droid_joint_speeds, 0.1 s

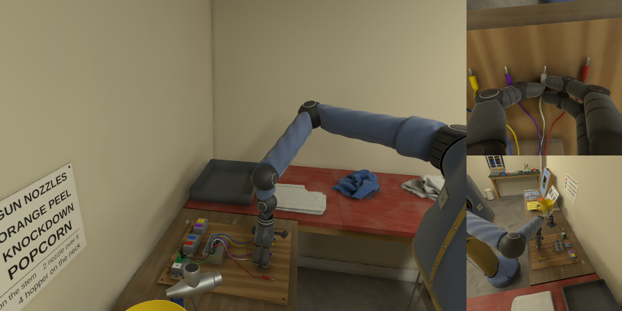R joints 91 43 -113 116 -70 -9 76, 639 -215 12, 0 1 -100, 8 100 1, 1, tips 0 -15 158, 15 10 160, -15 6 160. Torso joints 794. Base. Camera 511 790 842, 23 -91 -36, -97 -25 1

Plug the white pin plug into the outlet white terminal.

[0.13, 0.08, 0.13, 0.12, 0.02, 0.00, -0.29, 1.00, 0.000, 0.000, 0.000, 0.000, 0.000, 0.000, 0.000, 0.000, 0.000, 0.000, 0.000, 0.000, 0.00]
